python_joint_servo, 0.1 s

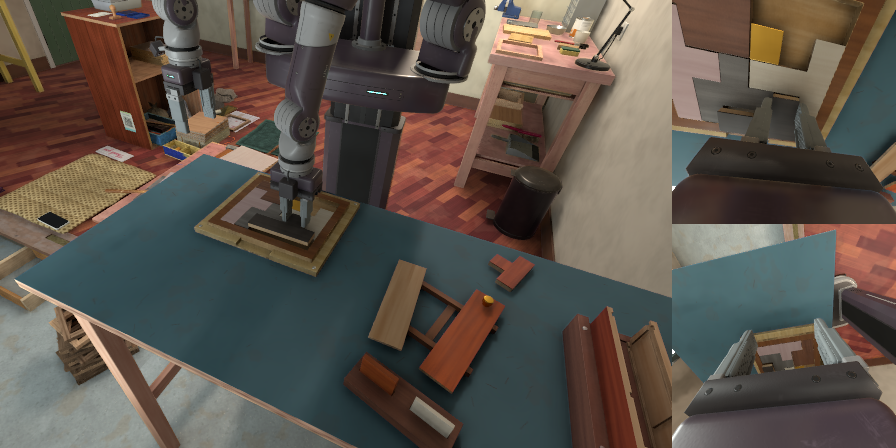R joints 29 30 -2 146 1 6 -114, 280 -313 1005, 0 0 -100, -99 11 0, 81. L joints -36 43 37 84 0 16 30, 368 -37 871, 0 0 -100, 10 100 0, 34. Torso joints 813. Base. Camera 941 182 1372, -75 -17 -64, -28 96 8
right.servo_j([0.511, 0.528, -0.033, 2.545, 0.024, 0.101, -1.994])
right.gripper.move(0.081)
left.servo_j([-0.630, 0.743, 0.649, 1.470, 0.007, 0.279, 0.526])
left.gripper.move(0.034)
torso.move(0.813)
base.move(0.000, 0.000, 0.000)

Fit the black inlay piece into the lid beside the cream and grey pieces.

left.servo_j([-0.629, 0.748, 0.648, 1.466, 0.007, 0.279, 0.525])
left.gripper.move(0.024)
